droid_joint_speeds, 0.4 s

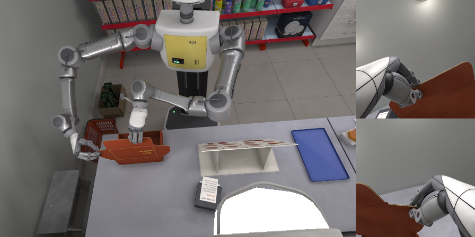R joints 56 79 -86 81 8 35 136, 677 -368 998, -5 83 -55, 100 6 0, 0, tips 17 43 133, 27 55 134, 7 57 135, -11 59 131. L joints 86 14 -79 106 25 -105 117, 623 -165 1096, 42 -11 -90, -90 -21 -39, 0, tips 17 -43 133, 26 -56 135, 7 -56 134, -11 -56 132. Torso joints 743. Base. Camera 952 155 1886, -50 -15 -85, -17 98 -7

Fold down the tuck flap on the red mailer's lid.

[0.00, 0.00, 0.00, 0.00, 0.00, 0.00, 0.00, 1.00, 0.000, 0.003, -0.002, 0.000, 0.000, 0.000, 0.000, 0.000, 0.000, 0.000, 0.000, 0.000, 0.08, -0.13, -0.47, 0.01, -0.55, -0.25, 0.20, 1.00, 0.000, 0.000, 0.000, 0.000, 0.000, 0.000, 0.000, 0.000, 0.000, 0.000, 0.000, 0.000, -0.001, 0.000, 0.000, 0.000]
